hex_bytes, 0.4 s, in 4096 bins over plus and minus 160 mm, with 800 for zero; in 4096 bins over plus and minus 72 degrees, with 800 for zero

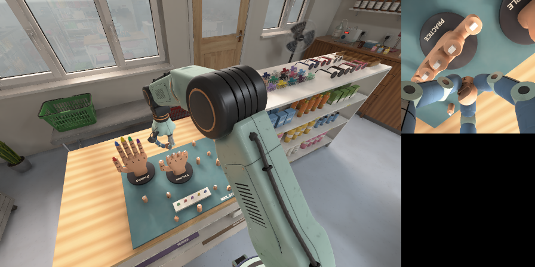R -149 524 489, 0 100 -1, -67 1 74, 16, tips 0 -16 146, 14 7 145, -14 8 146. Base. Camera 712, 0 68 73, 100 0 0

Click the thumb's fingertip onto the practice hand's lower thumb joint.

A7A7077D780A800713FEE800800800800800800800800800800800800
